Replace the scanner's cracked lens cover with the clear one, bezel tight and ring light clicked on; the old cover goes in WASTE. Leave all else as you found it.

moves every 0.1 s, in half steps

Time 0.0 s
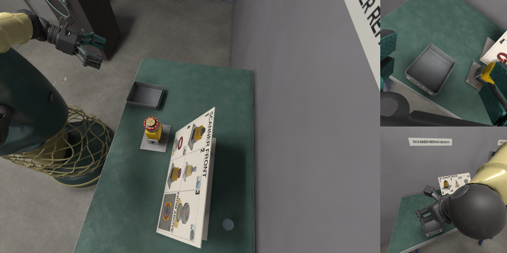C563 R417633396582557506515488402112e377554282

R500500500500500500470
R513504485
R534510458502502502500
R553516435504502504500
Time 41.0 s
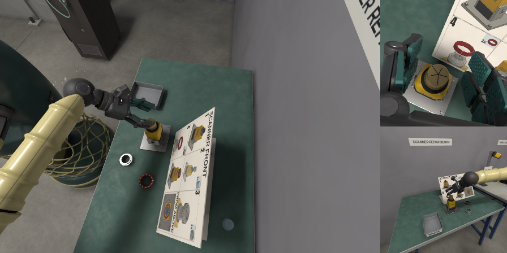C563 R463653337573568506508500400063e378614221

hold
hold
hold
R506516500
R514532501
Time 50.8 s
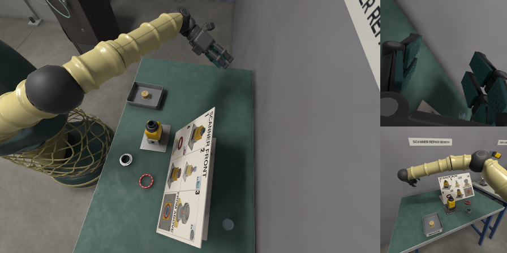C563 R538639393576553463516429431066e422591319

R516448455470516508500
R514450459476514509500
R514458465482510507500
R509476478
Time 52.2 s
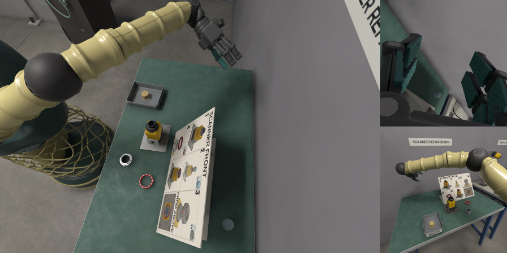C563 R541629384569550448515420443066e420589326

R495478436504494496500
R497470408510490495500
R499472402512486495500
R501474400514484495500
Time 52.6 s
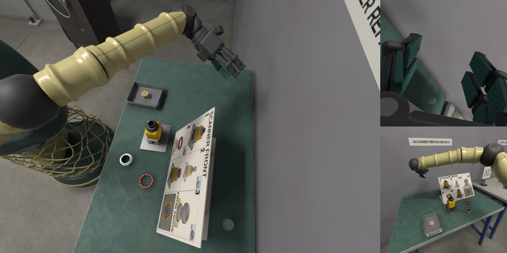C563 R540623365575550458517423439066e415584305

R499478398516482495500
R501478396516480497500
R501482394516478497500
R503484396516476497500e461534364
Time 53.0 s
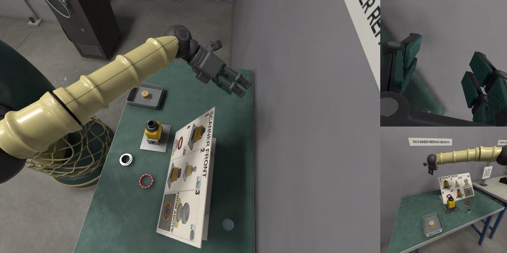C563 R540619342582552476525430433066e407585276

R501486396516476499500
R503486396516474501500
R503488398518472501500
R503490396518472501500
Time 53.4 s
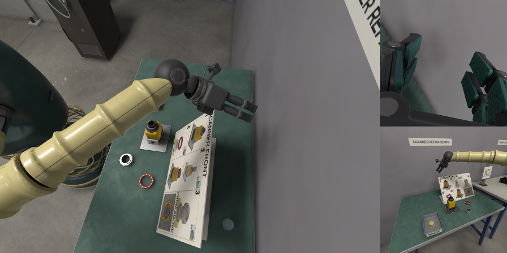C563 R540617319584554499538439431066e397594250

R503492394516472503500
R503496394516472505500
R503498396516472505500
R503502396516474505500
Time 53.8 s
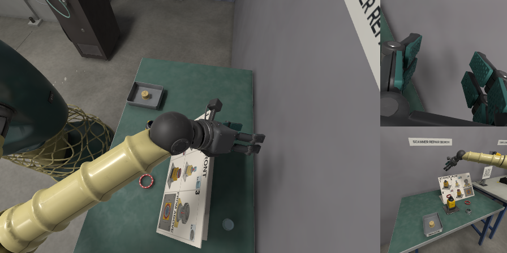C563 R540616296580555523554449433066e389607232

R503504396516476507500
R503506396514476507500
R503510398514478509500
R503518398514480509500
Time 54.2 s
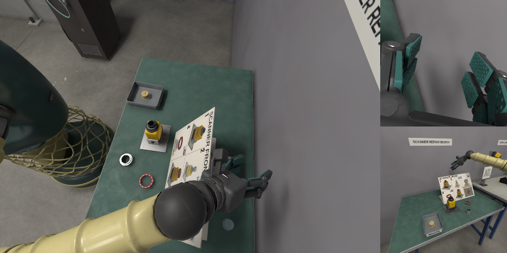C563 R541618273571556542568460439066e386619225

R501522400514482509500
R501530402511486511500
R503536406511488511500
R502546412511490511500
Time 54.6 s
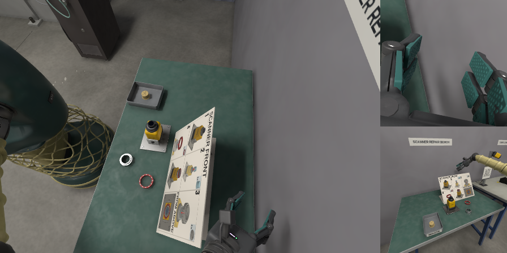C563 R541625251562556555577471443066e389626224

R502558416509492512500
R502570428509494512500
R503584444509496512500
R500594462509498512500
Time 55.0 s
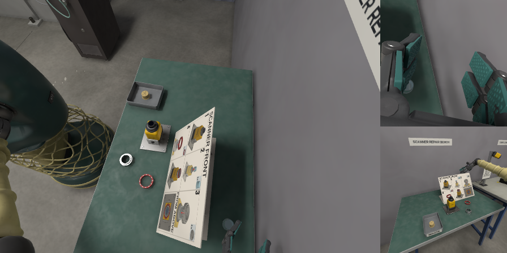C563 R541642236554556562582483445066e394633226

R499600480509498512500
R496602498507498512500
R497602516507496512500
R494598530507496512500
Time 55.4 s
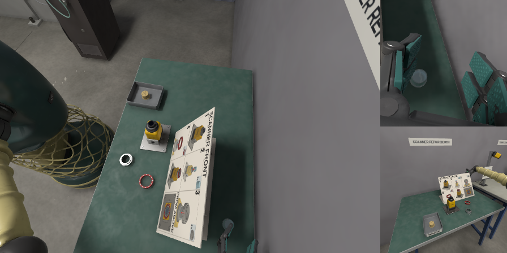C563 R540665236547556568584494446066e396643226

R496594538505496512500
R494580540502496508500
R496564536500496504500
R495534524
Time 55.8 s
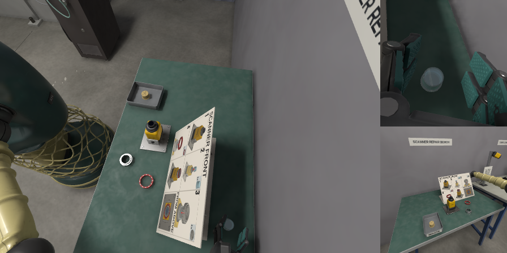C563 R540682243543557570585500448066e396649225

R497508512
R498496504500500500500
hold
hold
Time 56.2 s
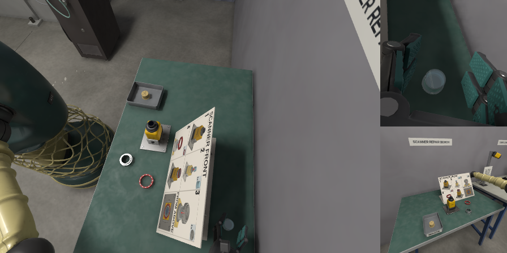C563 R540682244543557570585500448066e396650225

hold
R504524506
R507548510
R506556506
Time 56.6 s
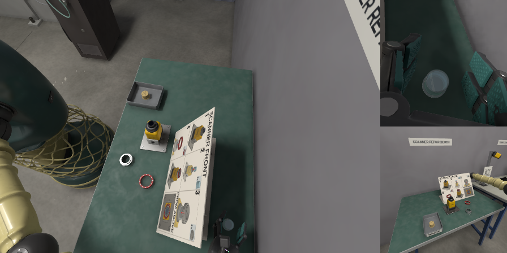C563 R541688246542558570586500448066e397652226

R500546498
R498528498
R500514502
hold
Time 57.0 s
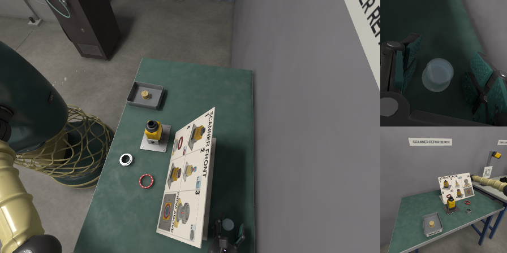C563 R541695245542557570586500448066e398655226

R498498506
hold
R498496504500500500460
hold
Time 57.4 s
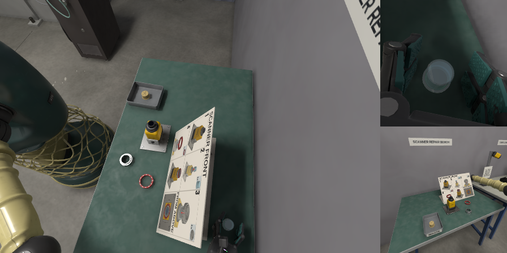C563 R541694245542557570585500448056e397655226

hold
hold
hold
hold
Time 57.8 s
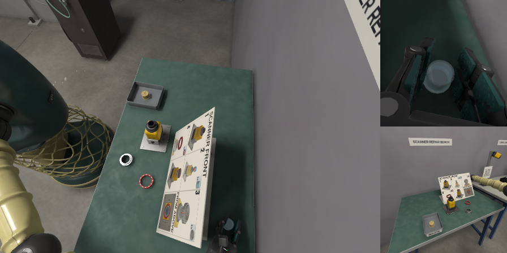C563 R541694246542557570586500448034e398655226

R500498498
R500484498
R498468500
R498460502
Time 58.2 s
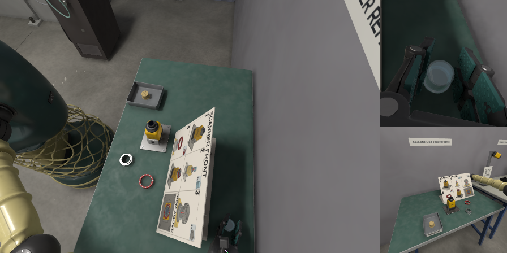C563 R541690245543557570585500448034e398654226

R498464504
R500478506
hold
R498498502
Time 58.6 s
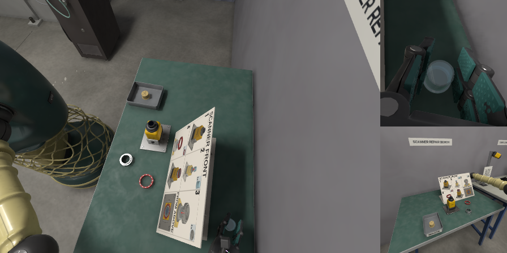C563 R541686246542557570586500448034e397652226

hold
hold
R500500500
R503484490500502500500
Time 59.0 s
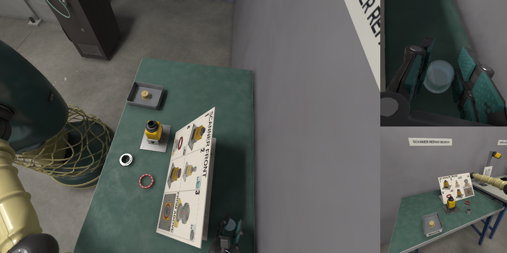C563 R541686245542557570585500448034e397652226

R507452476500504500500
R508420464498508500500
R508404460498514500500
R506396462498518500500
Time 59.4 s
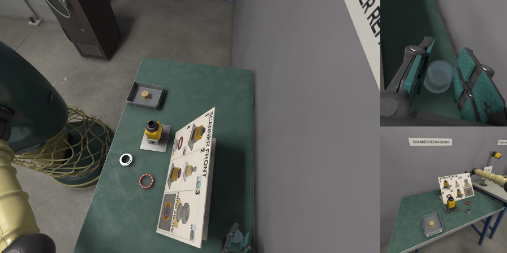C563 R543669236548558566581500441034e398646228

R504392466498520502500
R499390472498520502500
R493390480496518502500
R485390489496518502500
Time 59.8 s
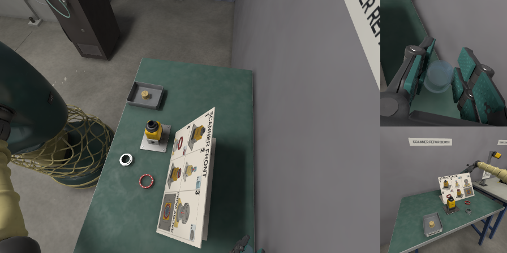C563 R542646230556560558572500430034e396635227

R476392501498516502500
R463396512498514502500
R453404528498514502500
R444418545498512502500
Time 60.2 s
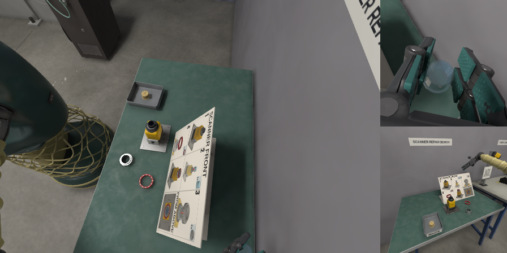C563 R534624234561561550563500423034e387626222

R439434559498508502500
R434452571500506502500
R432466577500504502500
R432480579500504502500
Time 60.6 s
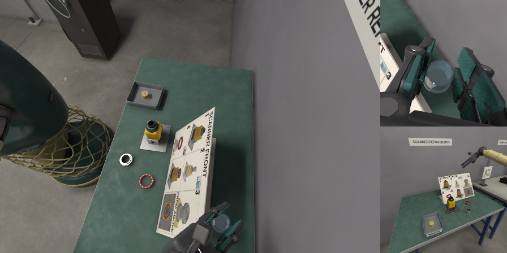C563 R520614251563563546559499419034e374623215

R434490583502504502500
R434500587502504500500
R433504591500504500500
R435510593500506500500
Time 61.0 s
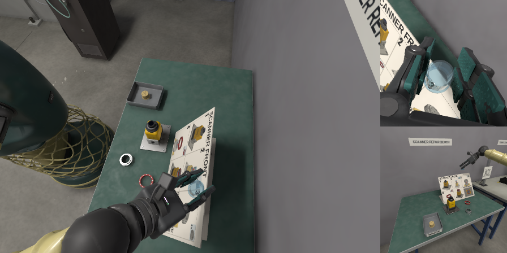C563 R506614269566562543555499416034e364625209

R437514593502506500500
R437522591502508500500
R439526589502512500500
R441530589502514498500
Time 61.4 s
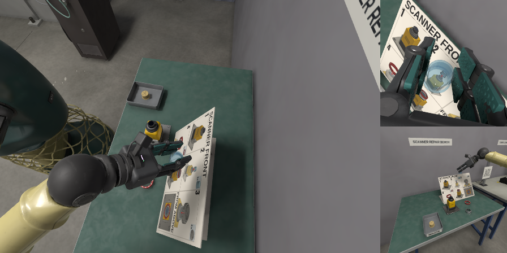C563 R493619289570561537547500412034e359626206

R443532591502514498500
R443536589502518498500
R446540587502520498500
R448546585502522498500
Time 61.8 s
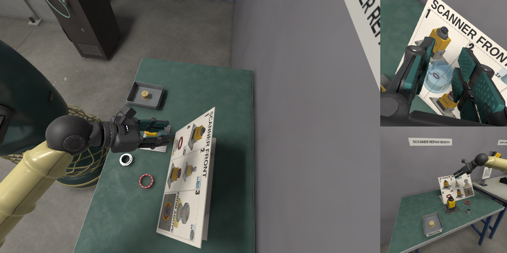C563 R481627309576559528534500406034e358625206

R448548583500522500500
R450552584500522500500
R452558582500524498500e546468534
R454566576500522498500
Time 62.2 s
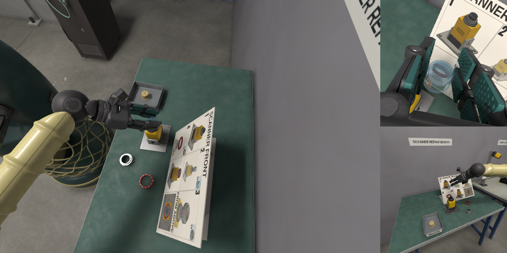C563 R470639326581558514517500401034e366618212

R459574568502518500500
R467572552502512500500
R480564533500508500500
R491546516
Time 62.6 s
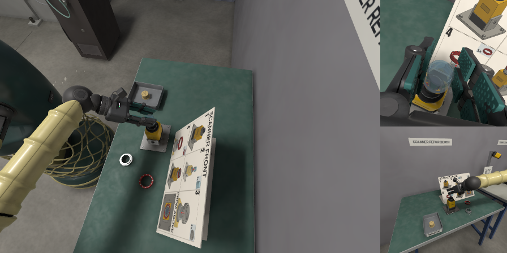C563 R465654336582557507508500400034e375614219

R496520504
hold
hold
hold
hold
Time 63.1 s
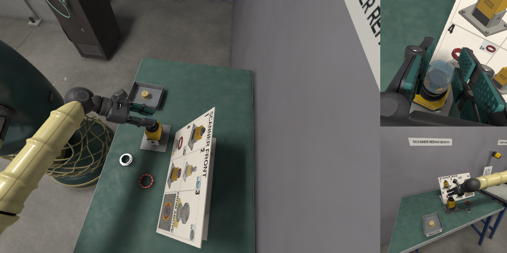C563 R464656336582557507508500400034e376614219

R500510502
R500520502
R500522502
R500518500
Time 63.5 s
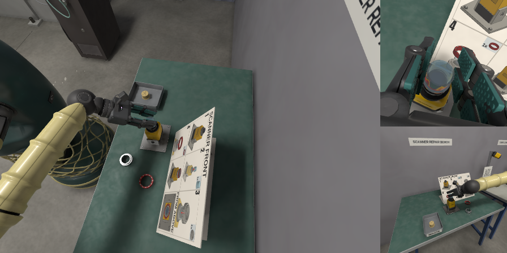C563 R464659336582557507508500400034e377615219

R500518500
R500516502
R500510502
hold
